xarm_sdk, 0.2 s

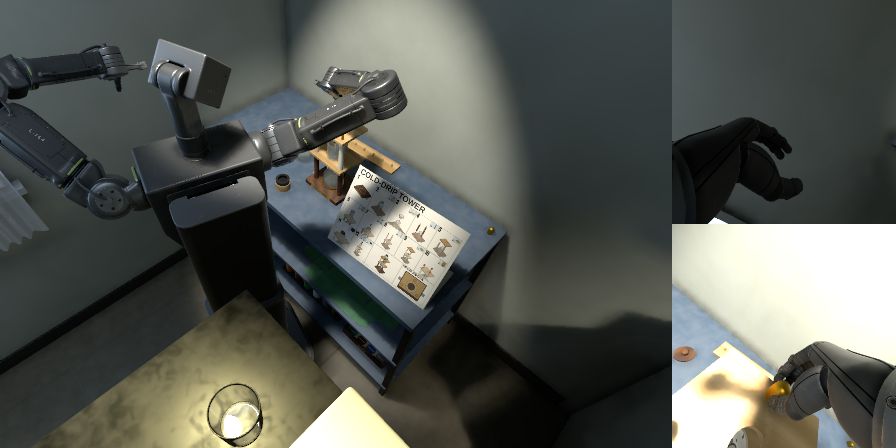R 284 -557 1099, 4 1 -100, 29 -96 0, 14, tips 13 25 104, 20 51 105, 5 53 105, -8 36 47, -18 35 43. L 520 119 1262, 32 6 -95, -93 -15 -32, 33, tips 12 -17 105, 20 -62 106, 6 -62 105, -9 -34 55, -18 -33 50. Base. Camera -721 74 1952, 53 -33 -78, -47 -88 4
right.set_servo_cartesian([284.0, -556.6, 1099.2, 179.7, -2.4, 16.6])
right.set_gripper_position(149)
right.move_thumb(12.8, 25.0, 104.3)
right.move_index(19.6, 51.0, 105.1)
right.move_middle(4.6, 52.5, 104.8)
right.move_ring(-8.2, 35.7, 46.6)
right.move_little(-18.3, 35.1, 42.6)
left.set_servo_cartesian([519.8, 118.8, 1262.1, -161.2, 0.6, -80.7])
left.set_gripper_position(345)
left.move_thumb(12.3, -16.5, 104.8)
left.move_index(20.0, -61.6, 105.8)
left.move_middle(5.5, -62.1, 105.2)
left.move_ring(-8.5, -33.9, 55.3)
left.move_little(-17.7, -32.9, 49.9)
base.move(0.0, 0.0, 0.0)

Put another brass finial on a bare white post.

right.set_servo_cartesian([283.7, -556.2, 1095.9, 179.7, -2.4, 16.6])
right.set_gripper_position(5)
right.move_thumb(12.9, 36.0, 101.3)
right.move_index(19.1, 46.5, 102.9)
right.move_middle(4.5, 46.2, 102.1)
right.move_ring(-8.3, 35.0, 47.2)
right.move_little(-18.1, 35.1, 42.6)
left.set_servo_cartesian([519.7, 118.8, 1262.1, -161.2, 0.5, -80.7])
left.set_gripper_position(340)
left.move_thumb(12.4, -16.4, 104.8)
left.move_ring(-8.7, -34.0, 54.4)
left.move_little(-17.4, -32.9, 50.1)
